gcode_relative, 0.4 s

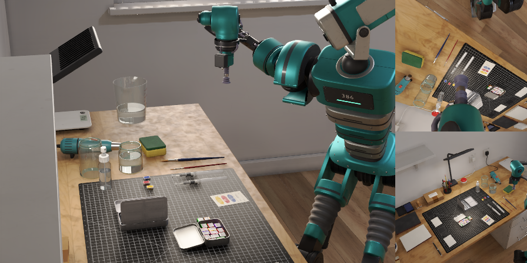R 232 -324 270, 0 0 -100, 0 100 0, 40. Camera 1736 526 823, -78 -49 -38, -53 85 0

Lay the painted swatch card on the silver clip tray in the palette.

G91 G1 X1.3 Y0.6 Z-44.7 A0.0 B0.5 C0.0 S40.0
